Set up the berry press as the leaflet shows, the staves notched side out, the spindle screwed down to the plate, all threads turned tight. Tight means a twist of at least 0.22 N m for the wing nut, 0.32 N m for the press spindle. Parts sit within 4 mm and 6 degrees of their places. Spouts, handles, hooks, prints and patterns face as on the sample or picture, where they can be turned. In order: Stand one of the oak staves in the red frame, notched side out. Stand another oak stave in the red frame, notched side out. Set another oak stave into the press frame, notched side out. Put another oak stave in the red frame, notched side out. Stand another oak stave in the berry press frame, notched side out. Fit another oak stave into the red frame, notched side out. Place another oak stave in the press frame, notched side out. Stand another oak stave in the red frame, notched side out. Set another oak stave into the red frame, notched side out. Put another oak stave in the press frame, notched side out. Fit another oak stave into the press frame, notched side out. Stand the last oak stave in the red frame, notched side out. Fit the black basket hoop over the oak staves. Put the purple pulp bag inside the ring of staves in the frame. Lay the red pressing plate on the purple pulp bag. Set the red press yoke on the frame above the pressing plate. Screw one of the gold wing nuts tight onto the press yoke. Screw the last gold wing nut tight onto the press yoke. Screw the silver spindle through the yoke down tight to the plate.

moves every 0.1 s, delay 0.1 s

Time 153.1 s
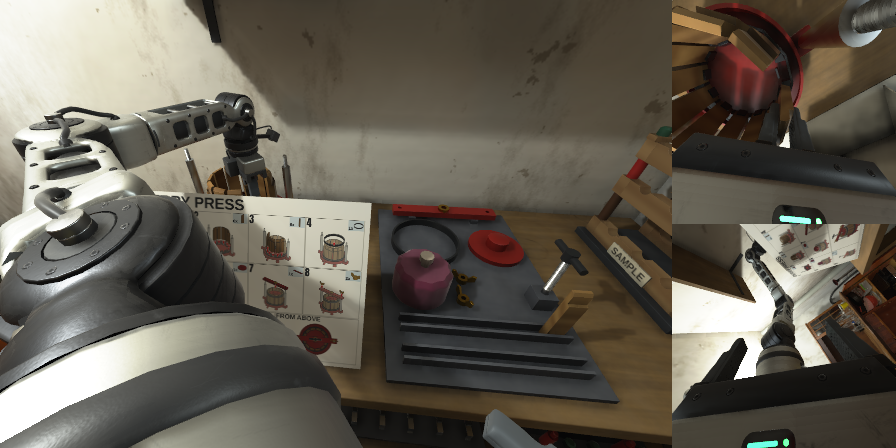C538 R516562255427489568459586470110e530607163 L449598391500600500559500419015e421537325 E557538

L500506500
hold
hold
L500502500499500500517
hold
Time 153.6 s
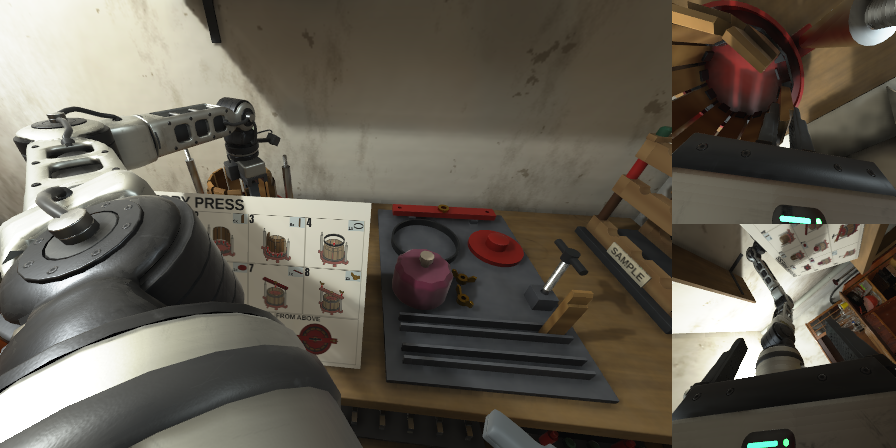C538 R516562255427489568459586470110e530606163 L449599392500600500559500419017e421537326 E557538

hold
hold
L500497500
L500483500
L500469500
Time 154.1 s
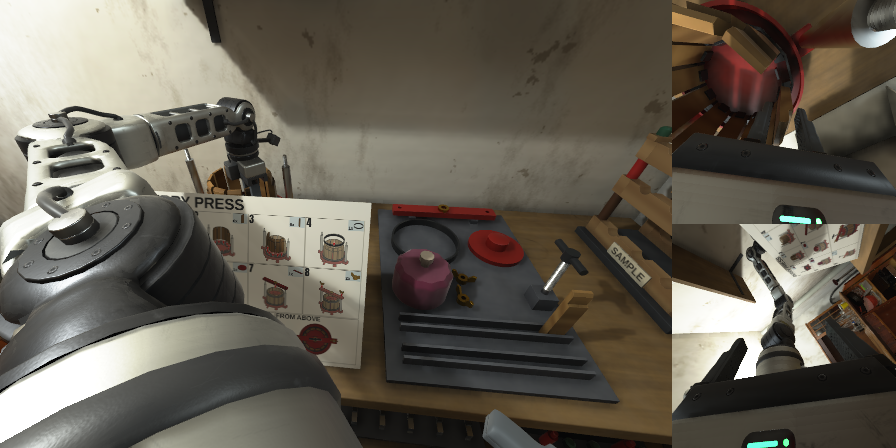C538 R516562255427489568459586470110e530606162 L449597391500600500559500419032e421537325 E557538

L503463499500501500500
L509466497500502500500
L526477493500504500500
L543487488500506500500
L555495485500508500500
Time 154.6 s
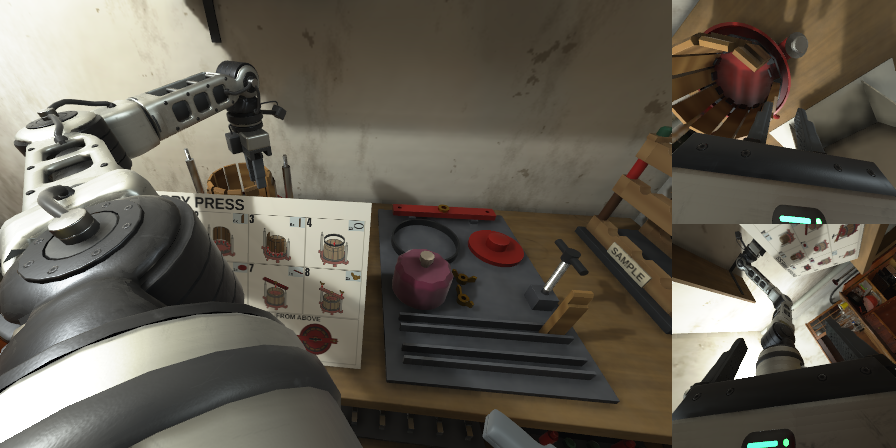C538 R516562255427489568459586470110e530606163 L460582389500600500554500416032e423536327 E557538

L560501483500510500500
L562505483500510500500
L563506484499510500500
L563506486499510500500
L563506489500510499500
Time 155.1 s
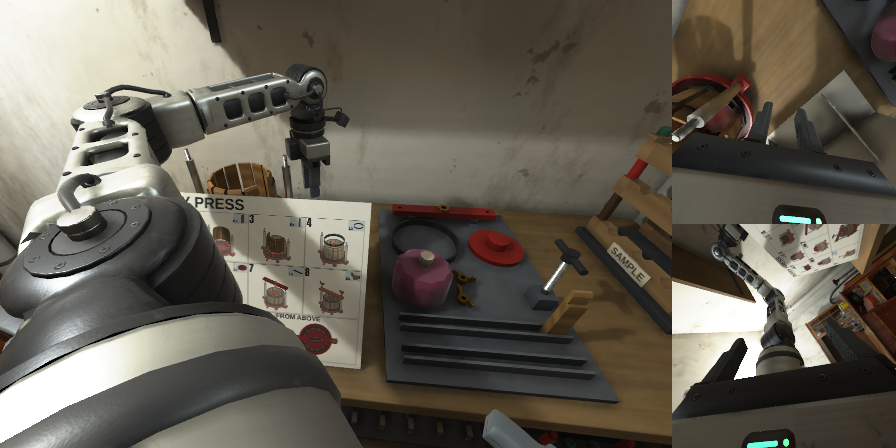C538 R516562255427489568459586470110e530606163 L493584380499600500538500407032e436533337 E557538

Re500500501 L563508491500510499500e542494519
L563508492500510500500e548493518
L563507490500509500500e549494514
L562508485500509499500
L560507480500509499500
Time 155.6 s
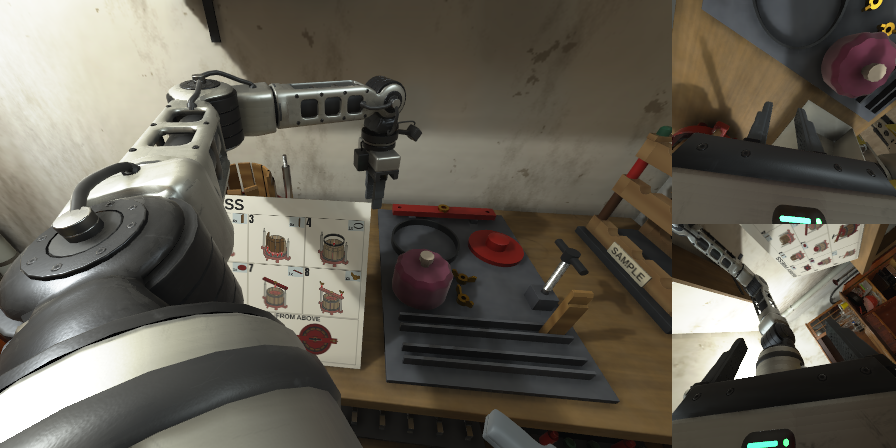C538 R516562255427489568459586470110e530607163 L527588374500600499521499402032e461530345 E557538

L559505474500508500500
L557504469500507500500
L555503466500506499500
L553502464500506499500
L551502461500506500500e547498490
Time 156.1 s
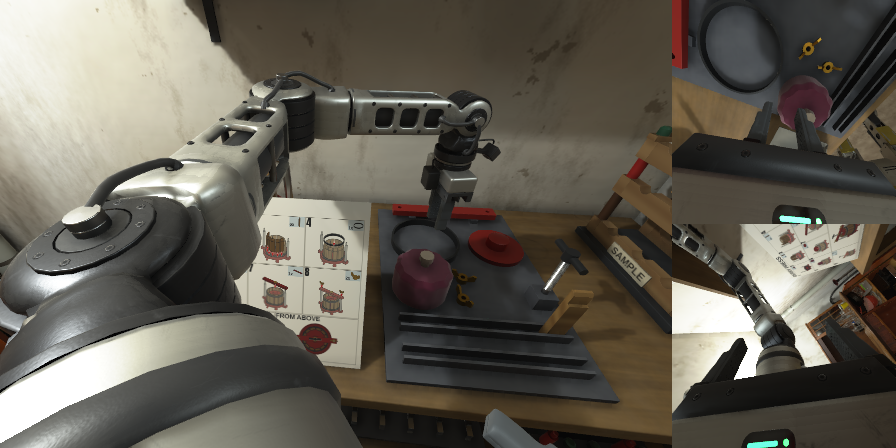C538 R516562255427489568459586470110e530607163 L558590357500600499508499400032e487531344 E557538

L550502460500505500500e547496486
Re501500500 L550501460501505499500e546499483
L550501459500505499500e548501478
Re499498499 L550502459500505500500e548502473
L549502460500505500500
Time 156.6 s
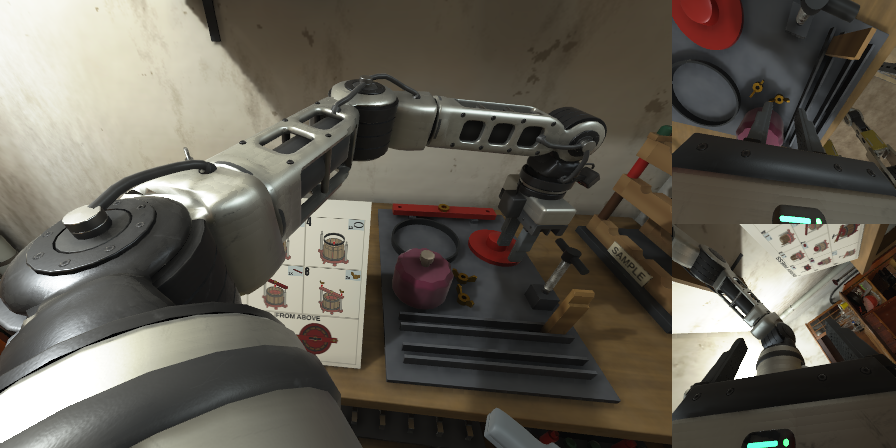C538 R516562255427489568459586470110e530607163 L585591335499600499498499400032e513530333 E557538

L547501461500505499500
L539502467500504499500
L530501475500503500500
L516500487
L505500496
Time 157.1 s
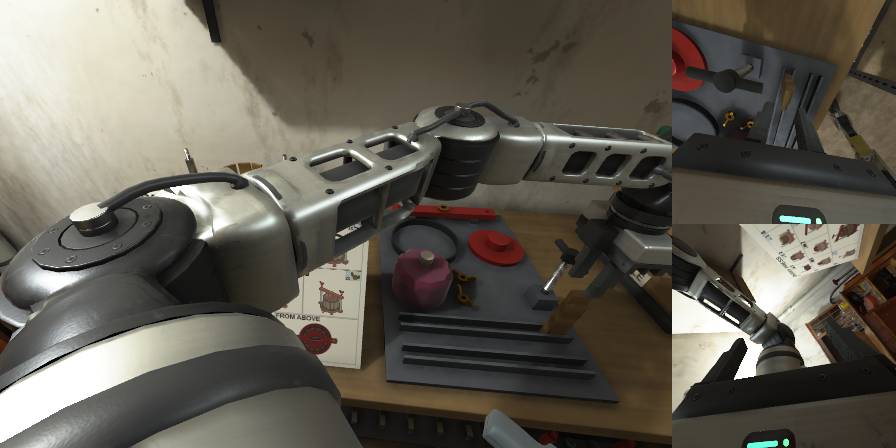C538 R516562255427489568459586470110e530607163 L603592319499600499491499400032e531533316 E557538

L500500501501500499500
hold
hold
L500516501500501500497
L499532501500501500497
